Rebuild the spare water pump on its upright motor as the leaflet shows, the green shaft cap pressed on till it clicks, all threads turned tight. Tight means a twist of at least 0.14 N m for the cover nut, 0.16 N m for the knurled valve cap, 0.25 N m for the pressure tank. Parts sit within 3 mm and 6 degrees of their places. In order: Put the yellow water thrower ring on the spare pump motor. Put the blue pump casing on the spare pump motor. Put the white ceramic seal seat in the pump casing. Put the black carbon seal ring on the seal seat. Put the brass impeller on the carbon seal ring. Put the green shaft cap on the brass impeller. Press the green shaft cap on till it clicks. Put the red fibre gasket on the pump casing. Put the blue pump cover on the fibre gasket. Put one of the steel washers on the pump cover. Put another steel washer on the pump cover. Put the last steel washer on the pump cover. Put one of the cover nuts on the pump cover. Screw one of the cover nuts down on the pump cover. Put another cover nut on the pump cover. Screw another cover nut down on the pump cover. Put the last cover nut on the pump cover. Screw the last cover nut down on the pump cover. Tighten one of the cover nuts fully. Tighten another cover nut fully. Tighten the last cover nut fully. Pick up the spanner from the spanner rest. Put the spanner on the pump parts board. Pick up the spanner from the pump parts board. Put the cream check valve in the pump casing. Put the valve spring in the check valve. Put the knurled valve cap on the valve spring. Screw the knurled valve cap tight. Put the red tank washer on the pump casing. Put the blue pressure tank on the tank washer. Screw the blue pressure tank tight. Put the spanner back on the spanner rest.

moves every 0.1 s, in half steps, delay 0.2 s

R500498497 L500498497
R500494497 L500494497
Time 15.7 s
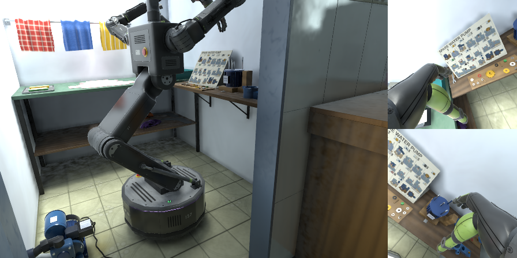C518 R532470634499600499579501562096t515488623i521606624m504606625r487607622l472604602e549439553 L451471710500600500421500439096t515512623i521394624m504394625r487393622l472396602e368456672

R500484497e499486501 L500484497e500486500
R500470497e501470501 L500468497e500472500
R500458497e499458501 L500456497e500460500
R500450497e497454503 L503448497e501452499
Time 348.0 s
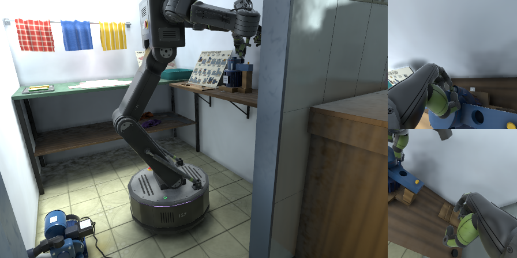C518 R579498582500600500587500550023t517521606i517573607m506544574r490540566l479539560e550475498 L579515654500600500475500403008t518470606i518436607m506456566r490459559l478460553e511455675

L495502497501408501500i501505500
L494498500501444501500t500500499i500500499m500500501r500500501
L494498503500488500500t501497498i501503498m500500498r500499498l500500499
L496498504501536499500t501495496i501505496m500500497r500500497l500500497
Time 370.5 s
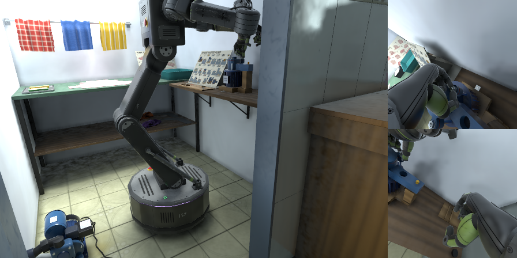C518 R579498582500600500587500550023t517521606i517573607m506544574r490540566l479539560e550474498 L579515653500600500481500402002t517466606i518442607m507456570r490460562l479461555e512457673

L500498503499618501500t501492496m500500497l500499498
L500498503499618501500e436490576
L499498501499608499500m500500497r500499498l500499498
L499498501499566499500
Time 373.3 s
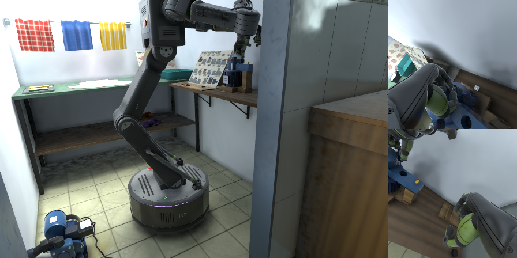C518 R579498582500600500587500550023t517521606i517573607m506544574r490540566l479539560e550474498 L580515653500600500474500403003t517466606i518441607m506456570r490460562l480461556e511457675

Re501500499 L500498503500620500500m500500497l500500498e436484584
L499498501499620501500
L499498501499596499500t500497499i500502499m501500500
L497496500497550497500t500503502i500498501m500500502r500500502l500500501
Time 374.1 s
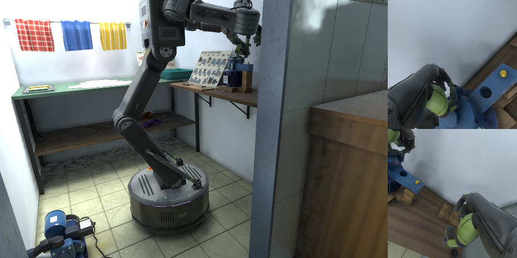C518 R579498582500600500587500550023t517521606i517573607m506544574r490540566l479539560e550474498 L579515654500600500410500457006t517468606i518439608m506456568r491460561l479461554e498454692

L497498497501380499500i500499500m500500503l500500503
L497498497500380500500m500500503r500500502
L497498497500386500500t501495500i501505500m500500505r499500504l500500503e554516398
L496500498501396501500t500495500
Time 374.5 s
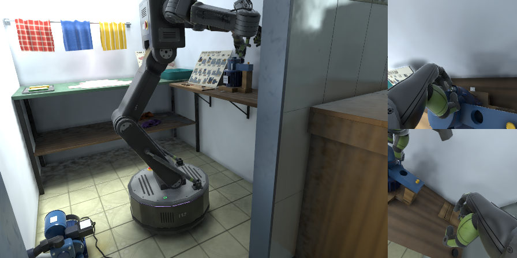C518 R580498582500600500587500550023t517521606i517573607m506544574r490540566l479539560e550475498 L580515653501600499475500403009t517470606i518436608m506456571r491460563l479461557e511457675

L496498498501410501500
L494500500501442501500t500501499i500500499
L493498501500482500500t501497498i500503498m500500498r500499498l501500499
L496498504500532500500t501495497i501506497m500500497r500500497l501499497
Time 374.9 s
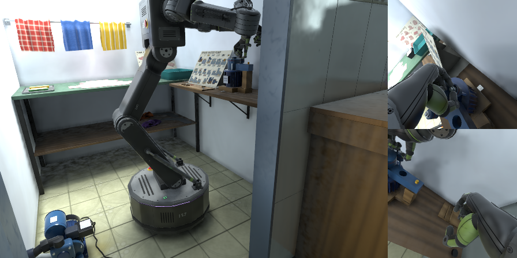C518 R580498582500600500587500550023t517521606i517573607m506544574r490540566l479539560e550474498 L580515653500600500537500407003t517466607i519440608m506456574r490460566l478461559e518460657

L497498505500570500500t500497499i500503499m500500497
L497498505500592500500t500496499i500504499m500500497r500500497e467484583
L498498504500606500500t501495498i501504498m500500497r500500497l500500498
L500498503500616500500t501494497i501505498m500500497l500500498e449474594
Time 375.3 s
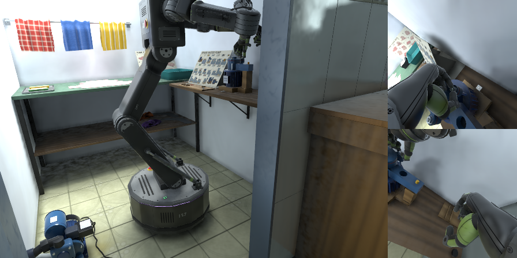C518 R579498582500600500587500550023t517521606i517573607m506544574r490540566l479539560e550474498 L579515653500600500496500400003t518467606i518441607m506456571r490460563l479460556e514458669

L500498503497618500500t501493496m500500497r500500497l500499498
L498498504497620500500i501506497m500500497l501499498
L500498503500620500500t500493497i501507497m500500497r500499497l500499498e434492573
L500498500500598500500m500500497r500499497l500499498
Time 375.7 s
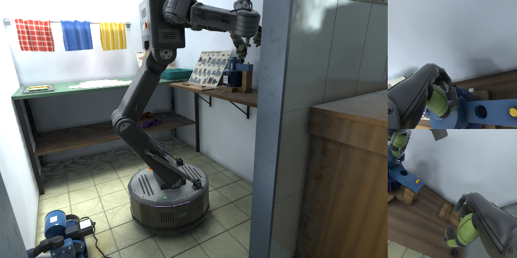C518 R579498582500600500587500550023t517521606i517573607m506544574r490540566l479539560e550475498 L579515654499600500422500437001t519465605i519442607m506456567r490460560l479459554e501455688

L499498499499552499500m500500497l500500498
Lm500499498r500499498l500499498
Lm500499498
hold
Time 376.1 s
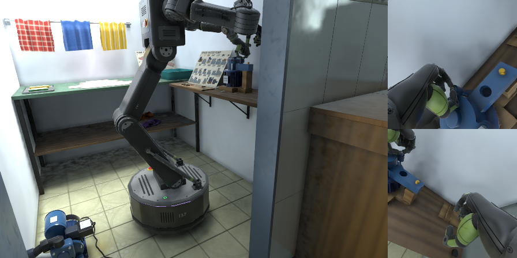C518 R579498582500600500587500550023t517521606i517573607m506544574r490540566l479539560e550474498 L580515654500600500403500477001t518465606i518442608m506456564r490459557l478459551e495454695

Lt500497499i501504498
L496498498500504500500t500499500i500501500m500501501l500501501
L496498498500484500500t500502500i500498500r500500501
L496498498500436500500t500506501i499495500r500501501e537498467
L496500498500396500500i499495500m500500501
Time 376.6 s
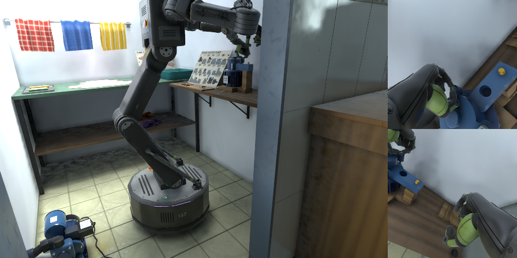C518 R580498582500600500587500550023t517521606i517573607m506544574r490540566l479539560e550474498 L580515654500600500403500477001t518464606i518441608m506456563r490458556l478458551e495454695

L499498499500382500500t500503500m500500502r500501502l501500501
L500498497500380500500i500497501m500500503r500500502l501501502e566514409
Re499500501 L497498497503382500500i500499500m500500506r500500505l501501504
L496498498503386500500t500496500i501505500m500500509r500500508l500502507e554520398
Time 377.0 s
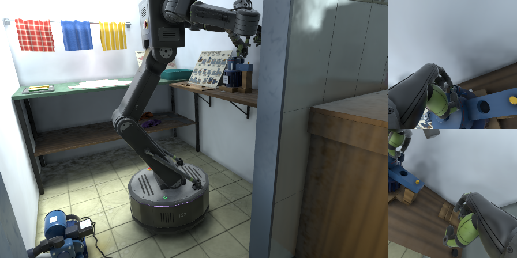C518 R579498582500600500587500550023t517521606i517573607m506544574r490540566l479539560e550474498 L579515654500600499443499418008t518470606i518436608m506456565r490459558l478459552e507456680

L493502498501394501500t500496501l500501506
L496494498500406500500
L493502498500438500500t500500499i500501499r500500501
L496500501t500497498i500503498m500500498r500500498l500500499
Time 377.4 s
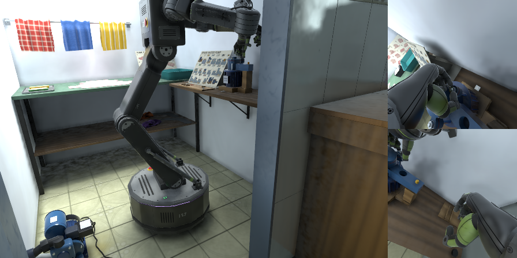C518 R580498582500600500587500550023t517521606i517573607m506544574r490540566l479539560e550473498 L580515653500600500520500402004t518467606i518440608m506456574r490460566l479461559e517460660

L497498503500528500500t501494497i501506497m500500497r500500497l501500497
L498498504500568500500t501493497m500500497e478486565
L497498505500592500500t501500500i500501500m500500502r500500501l500500501
L498498504500606500500t500496499i500504499m500500501r499500500l500500501
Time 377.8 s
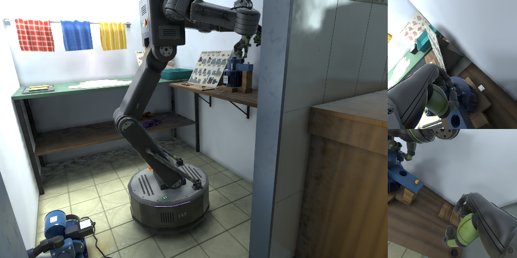C518 R580498582500600500587500550023t517521606i517573607m506544574r490540566l479539560e550474498 L580515653500600500523500403002t518466606i518441607m506456572r490460564l479461558e516459664

L500498503500614500500t501493497i501506497m500500497r500500497l500499498e448476595
L500498503500616500500i501507497m500500497r500500497
L499498501499618501500t501492496m500500497r500500497
L499498501499618501500t500494498m500500497r500500497l500500498e432492577
